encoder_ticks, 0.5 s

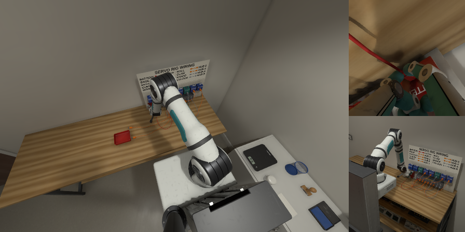R joints -14 63 98 25 -22 -13, 713 120 51, 65 0 -76, 76 0 65, 35, tips 0 28 100, 9 -8 148, 16 19 107, -16 17 107, -9 -8 148. Torso joints 875. Camera 7 165 949, 53 -19 -82, -33 -95 0
1893,2760,3158,2327,1801,1903,35,0,28,100,9,-8,148,16,19,107,-16,17,107,-9,-8,148,875

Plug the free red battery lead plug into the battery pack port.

1895,2768,3135,2333,1806,1894,35,0,28,100,1,5,142,16,20,107,-15,19,107,-2,5,142,875
